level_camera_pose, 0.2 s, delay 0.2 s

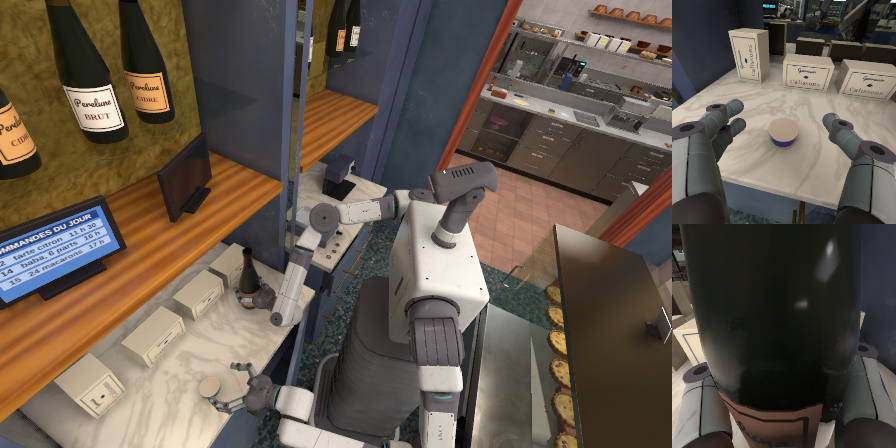R -218 1016 729, -84 6 53, 53 0 85, 40, tips 0 -33 144, 12 24 144, -12 25 145. L -184 993 355, -92 27 27, 28 0 96, 87, tips 0 53 146, 12 -52 147, -12 -52 147. Camera 2013, 10 66 74, 99 -15 0
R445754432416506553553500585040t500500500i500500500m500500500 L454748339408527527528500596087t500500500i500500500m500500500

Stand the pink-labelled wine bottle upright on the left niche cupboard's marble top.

R445755432416507553553500585025t500524493i500485497m500484496 L454748339408527527528500596088
